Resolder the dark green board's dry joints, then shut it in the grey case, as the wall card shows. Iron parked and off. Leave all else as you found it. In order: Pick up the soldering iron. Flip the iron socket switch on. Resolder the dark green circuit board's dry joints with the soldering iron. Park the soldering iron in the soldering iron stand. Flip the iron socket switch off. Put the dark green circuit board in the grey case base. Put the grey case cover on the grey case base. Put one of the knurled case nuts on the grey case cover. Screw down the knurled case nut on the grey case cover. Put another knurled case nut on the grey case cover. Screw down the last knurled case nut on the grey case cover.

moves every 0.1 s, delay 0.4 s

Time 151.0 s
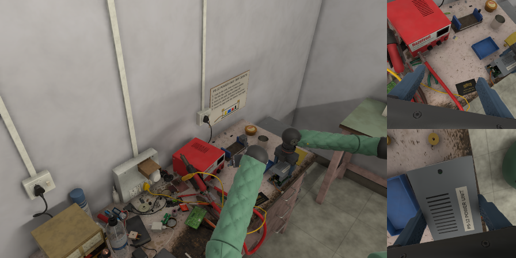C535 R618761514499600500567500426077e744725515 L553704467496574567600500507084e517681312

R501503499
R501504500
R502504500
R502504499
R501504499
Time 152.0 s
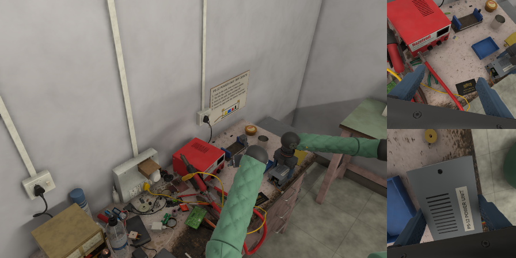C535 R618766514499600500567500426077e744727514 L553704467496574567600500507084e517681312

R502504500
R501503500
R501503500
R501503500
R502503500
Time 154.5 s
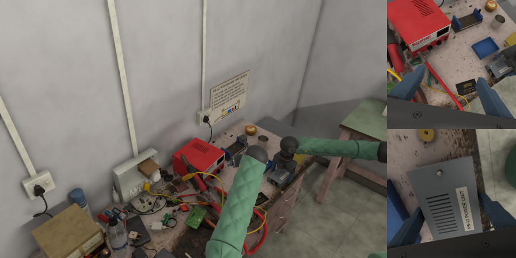C535 R618772514499600500567500426089e745730513 L553704467496574567600500507084e517681312

R505477504501485500500
R508480506501475500500
R510484508500464500500
R512491511500456500500
R513496513500451500500
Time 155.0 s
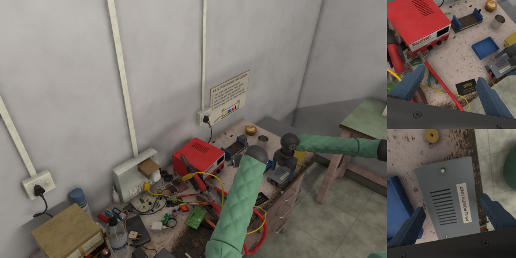C535 R619767514499600500570500429089e745727515 L553704467496574567600500507084e517681312

R514498513500449500500
R514498513500448500500
R513498512500449500500
R513498513500448500500
R513499513500447500500
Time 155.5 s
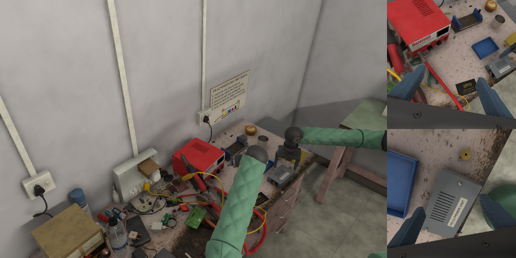C535 R624761520500600500600500498089e751714521 L553704467496574567600500507084e517681312

R514500513500448500500
R514501513500448500500
R513502512500450500500
R511503511500454501500
R510502509500461501500
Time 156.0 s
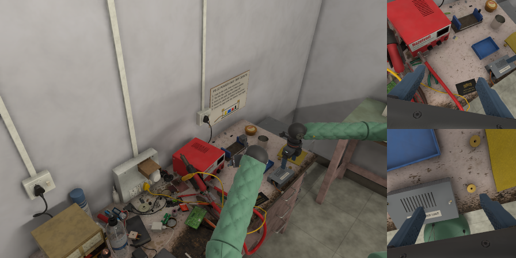C535 R630761526500600500568500573089e756707525 L553704467496574567600500507084e517681312

R508502506500472500500
R505501503500482500500
R502500502500491500500
hold
R501498500
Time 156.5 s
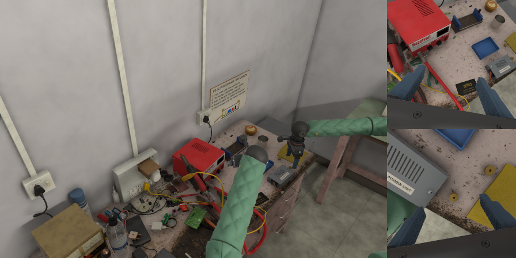C535 R636762532500600500490500600089e762700526 L553704467496574567600500507084e517681311

hold
R502499499501500500460
R501500499501500500460
R501502499500501500460
R501506499500501500461
R502511499
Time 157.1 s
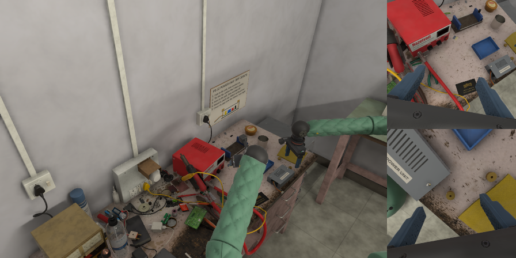C535 R637763533500600500473500596089e763699527 L553704467496574567600500507084e517681311

R502515500
R502518500
R501518499
R501515499
R501510500
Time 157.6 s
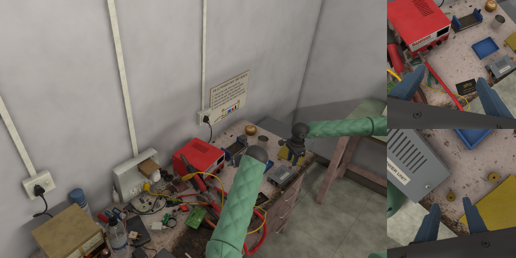C535 R637767533500600501474499597033e763701526 L553704467496574567600500507084e517681311

R501505500
hold
hold
R502499500500500501478
hold
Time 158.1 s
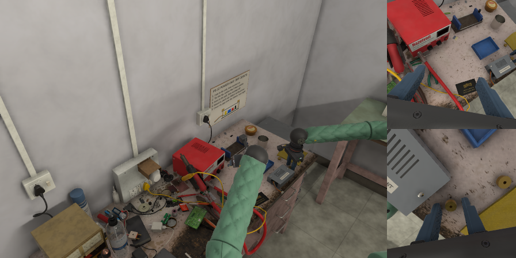C535 R637775533500600501474500597033e762704525 L553704467496574567600500507084e517681311

hold
hold
hold
R501499499
R501499499500500500494
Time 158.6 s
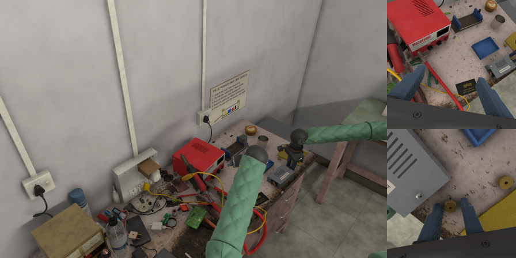C535 R637775533499600501474499597019e763704525 L553704467496574567600500507084e517681311

R501495499
R501490500
R500483499500498500500
R499477498500495500500
R496473496500487500500
R493473494500478500500
R488477490500467500500
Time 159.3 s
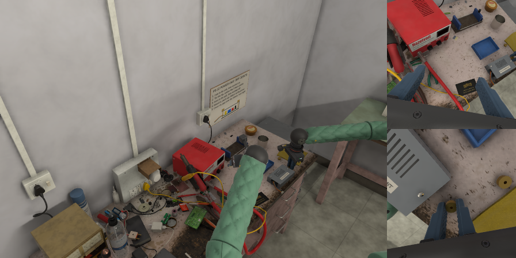C535 R637774533500600501474499597017e763704525 L553704467496574567600500507084e517681311

R484483487500458500500
R482489486500452500500
R482492486500451500500
R481495484500449500500
R480496484500450500500
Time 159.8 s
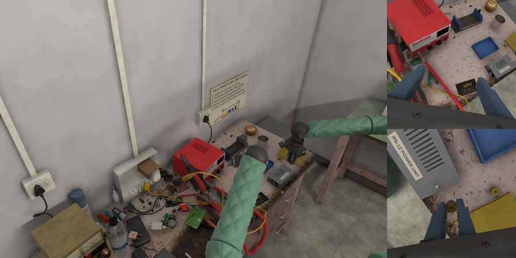C535 R633762530499600501446499584017e760698527 L553704467496574567600500507084e517681311

R480498484500450500500e471491502
R480498484500449500500
R481498485500450500500
R480499484500449500500
R480499484500450500500
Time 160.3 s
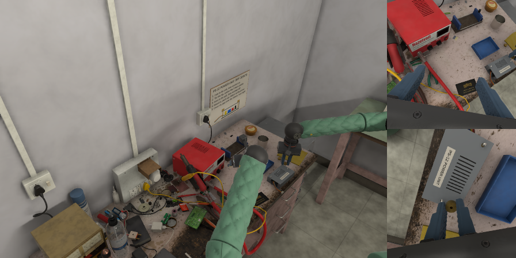C535 R623759523500600500401500511017e749693529 L553704467496574567600500507084e517681312

R481500484500450500500
R481499485500453501500
R484499487500459501500
R488500490501468500500
R492499494501478500500
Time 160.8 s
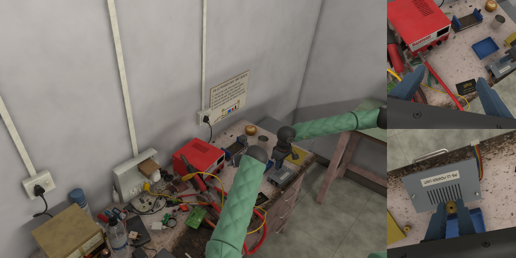C535 R611759514500600500438500422017e734687530 L553704467496574567600500507084e517681312

R496498496500488500500
hold
R502499499500499500500
R502499500
hold
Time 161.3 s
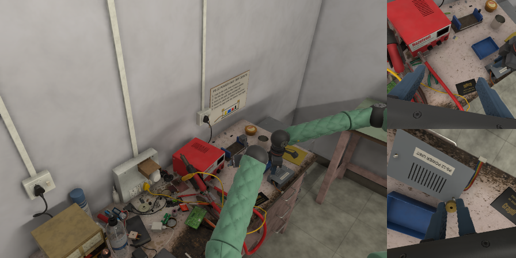C535 R603759508500600500492500400017e727685529 L553704467496574567600500507084e517681312

R500499500
R500501499
R500504499
R501507499
R501508500
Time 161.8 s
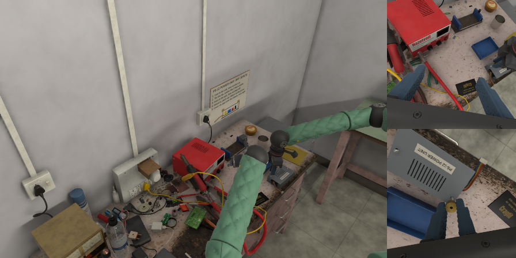C535 R603759508500600500494500400017e727685529 L553704467496574567600500507084e517681312

R500507500500500501500
R500505500
R501503499
R501501499
hold
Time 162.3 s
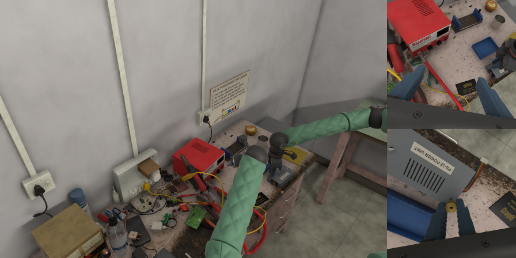C535 R603762508500600500494500400017e726687529 L553704467496574567600500507084e517681312

hold
hold
R501499500
R501500500
hold
R502500499
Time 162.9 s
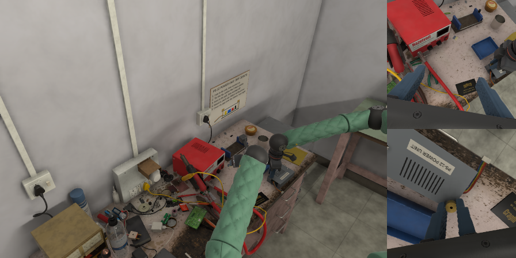C535 R603764508499600500494500400017e726688529 L553704467496574567600500507084e517681312

R502500499500509500500
R501500500500524500500
R501500500500535500500
R501500500500539500500
R501500500500538500500
R501500499500537500500
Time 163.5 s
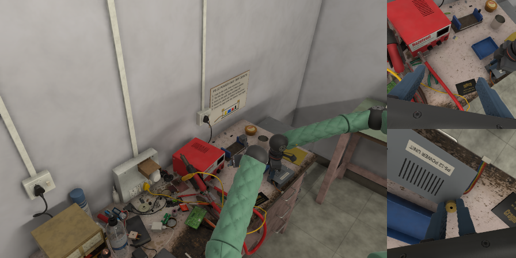C535 R603765508500600500486500401017e726689528 L553704467496574567600500507084e517681312

R501500499500538501500
R501500499500538501500
R501500499499538500500
R501500499499538500500
R501500499500538500500
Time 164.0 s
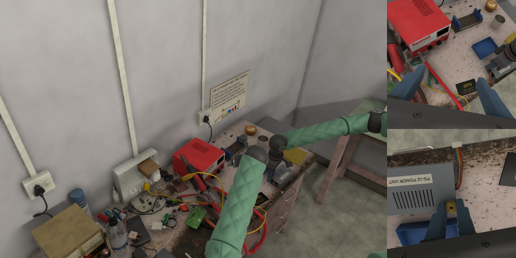C535 R603766508500600500426500433017e727694527 L553704467496574567600500507084e517681312

R501500499500537501500
R501500499500539501500
R501500499500538500500
R501500499499538500500
R501500499499537500500
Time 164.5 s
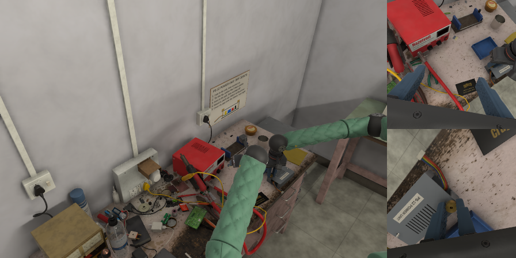C535 R603766508500600500400500496016e728699526 L553704467496574567600500507084e517681312

R501500499500538500500
R501500499500538500500
R501500499500539501500
R501500500500538501500
R501500500500538500500
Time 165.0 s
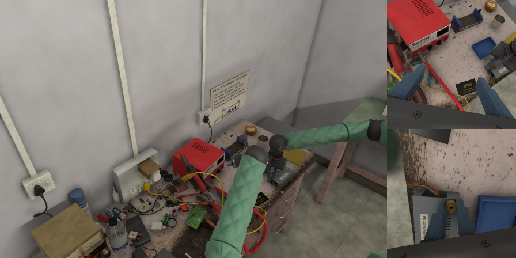C535 R603766508500600500417500555016e728703524 L553704467496574567600500507084e517681312

R501500500500538500500
R501501499500538500500
R501500499500538500500
R501500499500538500500
R501500500500538500500
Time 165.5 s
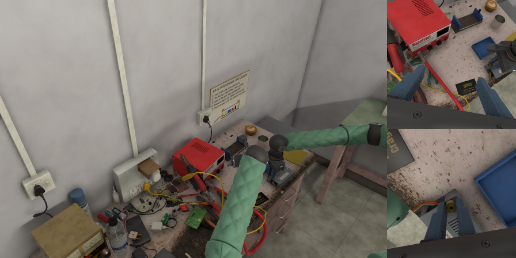C535 R603766508500600500472500596016e729709522 L553704467496574567600500507084e517681312

R501500500500539500500
R501500500500539501500
R501501499500538501500
R502501499500538500500
R502500499499538500500
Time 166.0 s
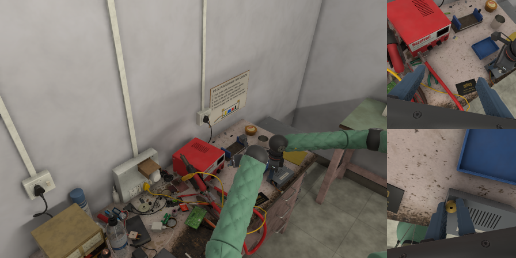C535 R603766508500600500538500592016e729715519 L553704467496574567600500507084e517681312

R502500499499537500500
R501500500500538500500
R501501500500538500500
R502500499500538500500
R502500499500538500500
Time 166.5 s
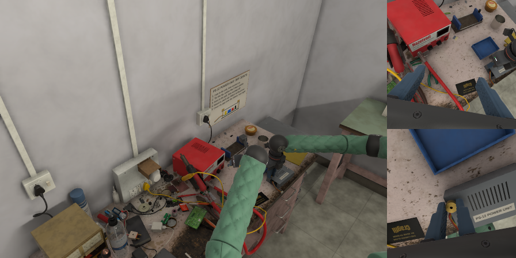C535 R603766508499600500589501546016e729722516 L553704467496574567600500507084e517681312

R501500499499538500500
R501500500499538500500
R501500500500538500500
R502500499500537500500
R502500499500538500500
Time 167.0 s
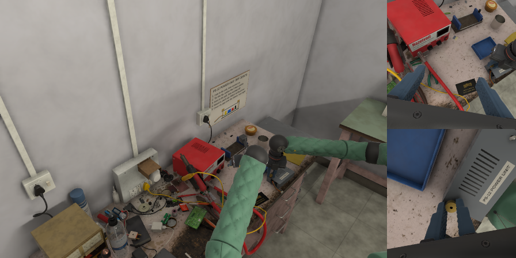C535 R603766508499600500598501478016e728730511 L553704467496574567600500507084e517681312

R501500499500538500500
R501500499500528500500
R501500499500514500500
hold
hold
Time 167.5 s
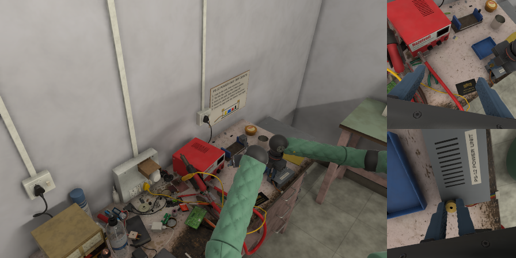C535 R603766508500600500556500417016e726740503 L553704467496574567600500507084e517681312

R501500499500500500512 L506502501501501502460
R501500499500496500500 L513507502501502503460
R501500499500475500500 L522513504502504506460
R501499500500453500500 L530518507503505508460
R501498501500442500500 L537524508504506511460
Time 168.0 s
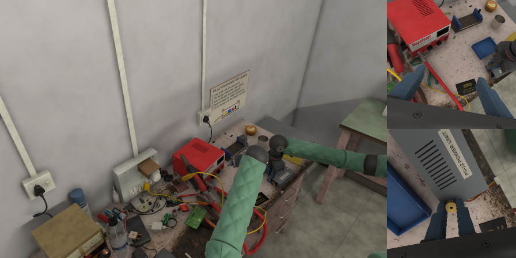C535 R603766508500600500539500408016e725741502 L553704467496574567600500507084e517681312

R502498500500439500500 L543529509504507512460
R501497499499440501500 L544530510504508512500
R501498500499440500500 L545531509504508513500
R501498500500440500500e498480512 L546530509505508513500
R501498499500440501500 L546530509505508513500
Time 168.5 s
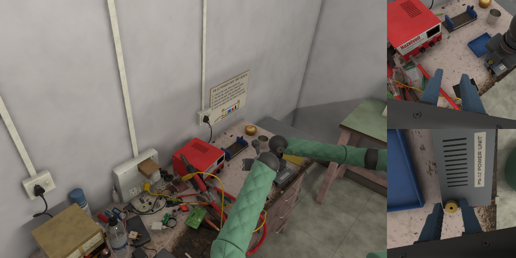C535 R603767508500600501588500452028e728731510 L567715470491570571599514498008e518690320

R502498499500440501500 L545530509504508513500
R501497500500440500500 L544530509504508512500
R501498500500441500500 L544530510505508512500
R501499500500442500500 L543529510505507512500
R501499500500443501500 L538527511504506511500
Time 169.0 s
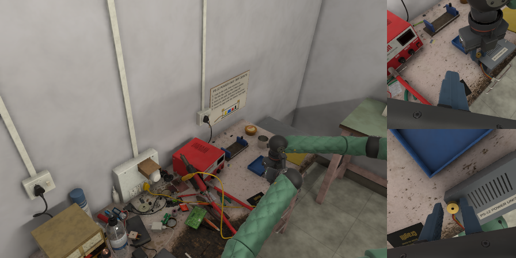C535 R603766508500600500583500556028e729719517 L590731475487562578592537486000e523707334

R501498500500443501500 L533526513503506509500
R501498499500443500500 L524524517502505507500
R501498499500442500500 L515522521502503505500
R501498499500442500500 L506520523
R501498500500442500500 L500518525
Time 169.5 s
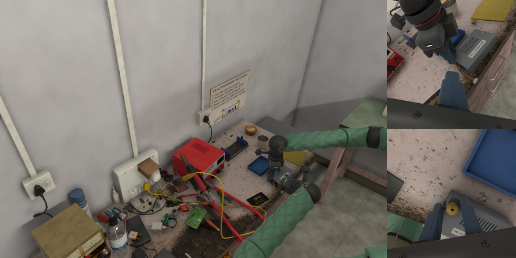C535 R603766508500600500502500600028e729710521 L609745481485553583581555479000e530720345

R501498500500442500500 L497515524
R501498499500443500500 L497514521
R501498499500444500500 L498511516
R501498499500443500500 L499509511
R501498500500443500500 L500507506
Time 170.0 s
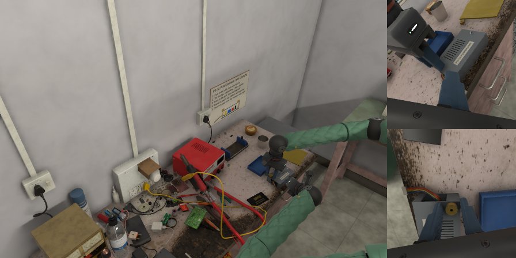C535 R603766508500600500414500552028e728701525 L616757492485550585576561477000e536728355

R501498499500443500500 L501505502
R501498499500442500500 L501503501
R501498499500442500500 L501503500
R501499500500449500500 Le502503500
R500499500500471500500
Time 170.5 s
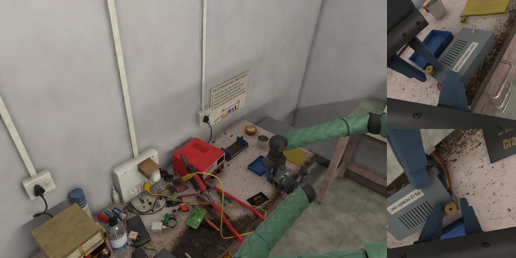C535 R603766508500600500417500444028e726692528 L614764500486550585576561477000e539730359

hold
hold
hold
R502498500500500501485 L500502500
R502498501 L500503500
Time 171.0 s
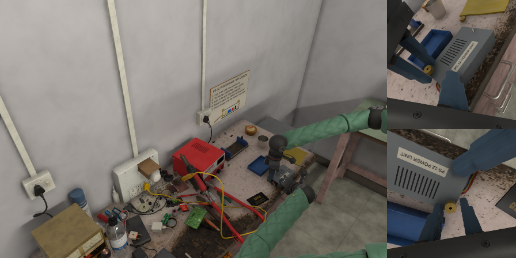C535 R603766508500600500481500402028e725687528 L614765500486549586576561477000e540731359

R502499501500500500500 L501504500
R501499500500504500500
R501499500500523500500 L500505500
R501499500500543500496
R501499500500553500500
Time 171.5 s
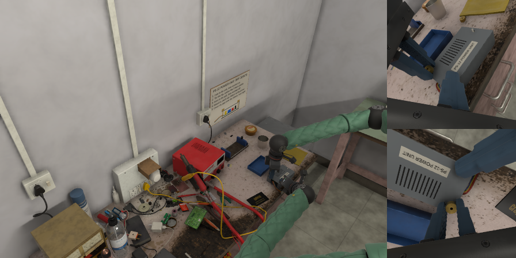C535 R603766508499600500481500402017e726688529 L614765500486549586576561478000e540731359

R501499500499555500500
R501499499499556500500
R501499499500557500500
R501499499500556500500e500519494
R501499499500557501500
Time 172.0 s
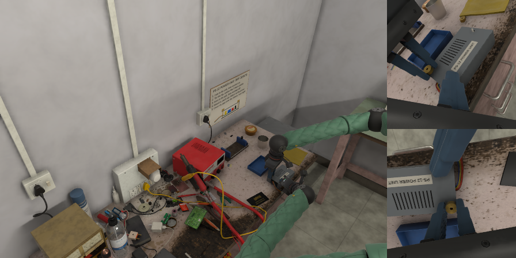C535 R603766509500600500428500430016e726691528 L614765500486549586576561478000e540731359

R501499499500558501500 L501504500
R501499499499559500500
R501499499499559500500
R500499499500559500500
R500499499500559500500
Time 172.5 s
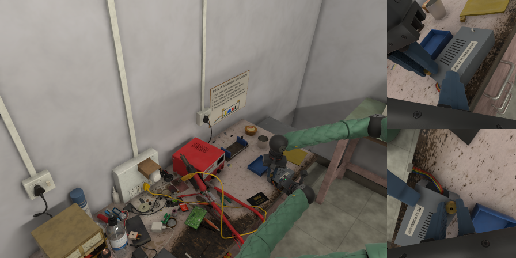C535 R603766509500600501407499536016e728700525 L614765500486549586576561478000e540731359

R500499499500558501500
R500499500500559501500
R500499500500559501500
R500499500500559501500
R500499500500558501500
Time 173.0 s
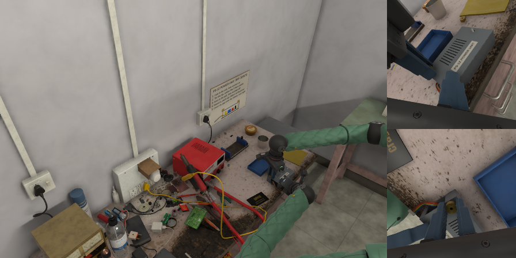C535 R603766508500600500487500599016e729709522 L614765500485549586576562478000e540731359

R501499500499559500500
R501499500499559500500
R500499500500558500500e495526485
R500499500500558500500
R501499500500560500500
